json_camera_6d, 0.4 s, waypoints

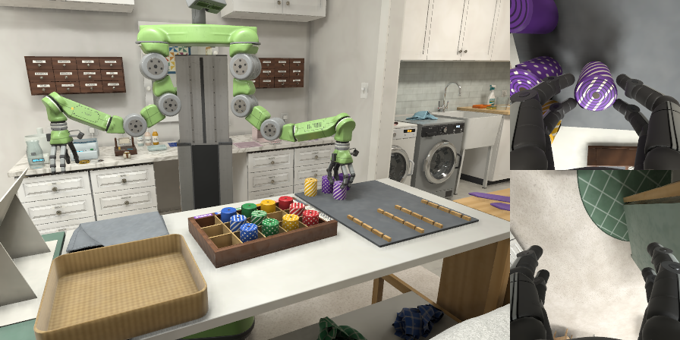R -789 -20 1418, 2 96 27, 13 27 -95, 126, tips 18 -74 147, 18 74 147, -18 74 147, -18 -74 147. L 366 55 1464, 1 96 27, 45 24 -86, 51, tips 19 34 147, 18 -33 146, -18 -33 146, -18 34 146. Base. Camera 535, -1 -96 -27
{"right": {"position": [-0.789, -0.020, 1.418], "rotation": [0.992, -0.049, 0.118, 0.127, 0.269, -0.955], "gripper": 0.126, "thumb": [0.018, -0.074, 0.147], "index": [0.018, 0.074, 0.147], "middle": [-0.018, 0.074, 0.147], "ring": [-0.018, -0.074, 0.147]}, "left": {"position": [0.366, 0.055, 1.464], "rotation": [0.892, -0.133, 0.432, 0.452, 0.236, -0.860], "gripper": 0.051, "thumb": [0.019, 0.034, 0.147], "index": [0.018, -0.033, 0.146], "middle": [-0.018, -0.033, 0.146], "ring": [-0.018, 0.034, 0.146]}, "base": [0.000, 0.000, 0.000]}

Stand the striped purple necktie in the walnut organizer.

{"right": {"position": [-0.789, -0.020, 1.418], "rotation": [0.992, -0.050, 0.118, 0.127, 0.269, -0.955], "gripper": 0.126, "thumb": [0.018, -0.074, 0.147], "index": [0.018, 0.074, 0.147], "middle": [-0.018, 0.074, 0.147], "ring": [-0.018, -0.074, 0.147]}, "left": {"position": [0.367, 0.055, 1.464], "rotation": [0.892, -0.133, 0.432, 0.452, 0.236, -0.860], "gripper": 0.033, "thumb": [0.019, 0.024, 0.147], "index": [0.018, -0.024, 0.146], "middle": [-0.018, -0.024, 0.146], "ring": [-0.018, 0.024, 0.147]}, "base": [0.000, 0.000, 0.000]}
